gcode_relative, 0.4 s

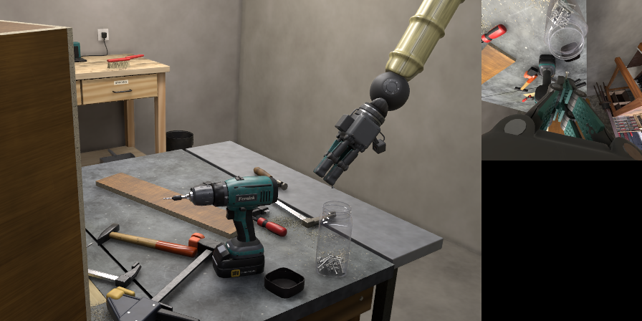R 726 -419 1126, 64 -1 -77, 30 93 23, 1. Camera 1411 516 1551, -42 -84 -33, -90 44 4

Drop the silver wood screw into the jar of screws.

G91 G1 X-19.4 Y0.1 Z-23.0 A-0.6 B0.1 C0.0 S0.0
